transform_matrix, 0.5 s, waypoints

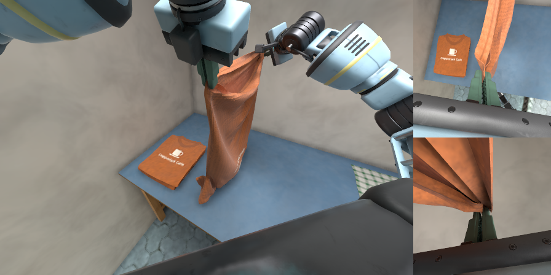R 663 -416 1358, 93 -17 -33, 37 35 86, 4. L 361 -96 1365, 46 -25 -86, -71 -68 -18, 4. Base. Head -14 40. Camera 90 -21 1453, 74 -19 -64, -25 -97 0
right matrix: 0.033 0.375 0.927 0.663 0.922 0.346 -0.173 -0.416 -0.386 0.860 -0.334 1.358; gripper: 0.004
left matrix: 0.534 -0.712 0.456 0.361 -0.693 -0.677 -0.247 -0.096 0.484 -0.184 -0.855 1.365; gripper: 0.004
base: 0.000 0.000 0.000
head: -0.249 0.700

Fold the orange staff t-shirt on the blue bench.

right matrix: 0.059 0.321 0.945 0.685 0.942 0.295 -0.159 -0.397 -0.330 0.900 -0.285 1.413; gripper: 0.007
left matrix: 0.539 -0.721 0.435 0.383 -0.656 -0.684 -0.320 -0.075 0.528 -0.113 -0.842 1.420; gripper: 0.007
head: -0.245 0.703
